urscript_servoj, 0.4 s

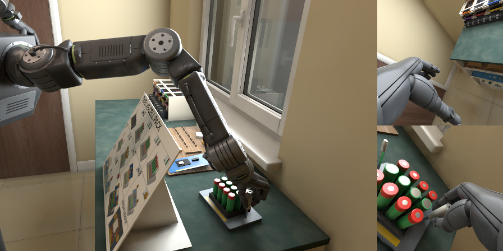R joints 129 66 103 77 -74 -54 -119, 108 -766 65, -1 -6 -100, 74 -67 3, 7, tips 11 29 104, 20 50 106, 5 46 104, -9 36 48, -18 35 43. L joints -11 129 31 126 98 -57 60, 446 227 348, 0 0 -100, -100 0 0, 81, tips 13 10 103, 18 -89 104, 3 -90 105, -11 -90 102, -24 -88 86. Torso joints 703. Base. Camera -478 -746 500, 90 24 -38, 28 -96 6
servoj([2.2602, 1.1555, 1.7986, 1.3395, -1.2905, -0.9477, -2.0810]) # right
rq_move(233) # right
set_thumb([0.011, 0.029, 0.104]) # right
set_index([0.020, 0.050, 0.106]) # right
set_middle([0.005, 0.046, 0.104]) # right
set_ring([-0.009, 0.036, 0.048]) # right
set_little([-0.018, 0.035, 0.043]) # right
servoj([-0.1994, 2.2549, 0.5446, 2.2000, 1.7151, -0.9905, 1.0397]) # left
rq_move(0) # left
set_thumb([0.013, 0.010, 0.103]) # left
set_index([0.018, -0.089, 0.104]) # left
set_middle([0.003, -0.090, 0.105]) # left
set_ring([-0.011, -0.090, 0.102]) # left
set_little([-0.024, -0.088, 0.086]) # left
set_torso([0.703])
set_base([0.000, 0.000, 0.0000])

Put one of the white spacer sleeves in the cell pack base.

servoj([2.2579, 1.1628, 1.8104, 1.3339, -1.2881, -0.9383, -2.0879]) # right
rq_move(255) # right
set_thumb([0.015, 0.036, 0.101]) # right
set_index([0.018, 0.043, 0.104]) # right
set_middle([0.005, 0.046, 0.103]) # right
set_ring([-0.009, 0.036, 0.047]) # right
set_base([0.000, 0.000, 0.0002])
